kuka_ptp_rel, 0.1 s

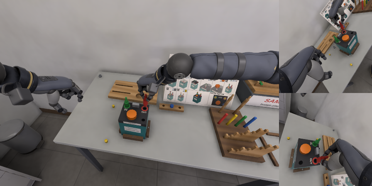R joints 102 45 -101 120 74 -53 39, 480 -69 232, 0 0 -100, 72 70 0, 2, tips 15 34 124, 16 57 126, 7 45 63, -10 42 56, -22 42 51. L joints 64 67 -43 132 85 -79 21, 419 201 292, 0 0 -100, -76 65 0, 28, tips 15 -17 124, 15 -77 125, 7 -44 74, -10 -40 66, -21 -39 59. Torso joints 770. Base. Head -6 46. Camera 130 -7 623, 69 -7 -72, -10 -99 0

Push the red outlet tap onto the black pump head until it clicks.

R: PTP_REL {A1 -0.31, A2 -0.12, A3 -0.12, A4 0.21, A5 -0.68, A6 0.04, A7 0.51}
R: GRIP(0.0)
L: PTP_REL {A1 -0.08, A2 0.21, A3 0.09, A4 0.09, A5 0.11, A6 0.13, A7 -0.06}
L: GRIP(28.3)
